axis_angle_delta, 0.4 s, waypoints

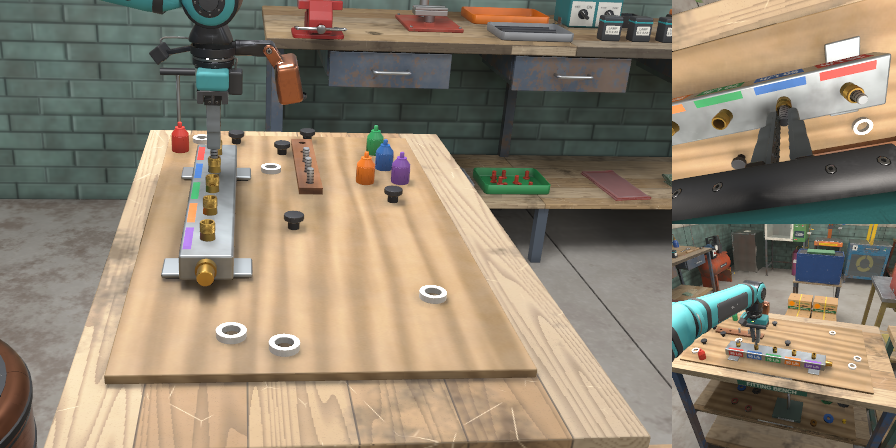R 659 -25 112, 0 0 -100, -7 100 0, 11. Camera 788 -1309 525, 5 92 -40, 100 -4 5

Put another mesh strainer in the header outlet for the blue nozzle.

position: 0.0 0.1 -1.2; gripper: 0.9
